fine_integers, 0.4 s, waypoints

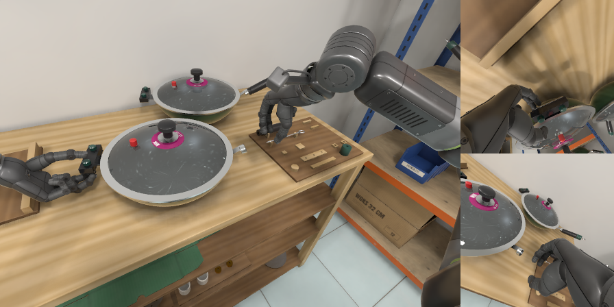R 453 -362 170, 0 0 -100, 100 -9 0, 26, tips 15 26 124, 24 67 125, 6 68 125, -10 40 66, -21 39 60. L 614 31 92, 0 -100 0, 0 0 100, 44, tips 15 -18 124, 24 -76 125, 7 -76 125, -10 -40 66, -22 -39 60. Base. Head -30 33. Camera 137 -46 460, 65 -42 -64, -50 -87 7
45320,-36199,16993,23166,21183,26,2623,1518,2631,12402,2389,6731,12521,632,6776,12547,-966,4007,6621,-2144,3869,5983,61376,3094,9179,15710,7,6,4391,1476,-1753,12418,2369,-7646,12499,659,-7641,12501,-971,-3982,6590,-2168,-3864,5963,0,0,0,-5236,5775

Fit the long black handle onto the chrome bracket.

45318,-36192,17005,23165,21182,27,2632,1505,2643,12401,2394,6776,12524,635,6789,12473,-973,4032,6562,-2125,3871,5987,61233,7304,9629,15726,80,67,4365,1478,-1708,12430,2366,-7663,12496,660,-7626,12499,-972,-3987,6599,-2152,-3856,5961,16,16,2,-5228,5781
